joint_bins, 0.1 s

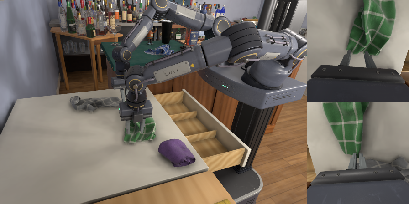R joints 9 69 17 66 -36 50 -69, 600 -139 824, 0 16 -99, 100 0 0, 7. L joints 9 78 30 52 -48 63 -73, 636 106 836, -2 -14 -99, -99 14 0, 41. Torso joints 584. Base. Camera 837 680 1301, -37 -79 -49, -91 41 4

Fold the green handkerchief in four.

128 128 128 128 128 128 128 11 127 131 128 125 126 130 118 87 128 128 128 128
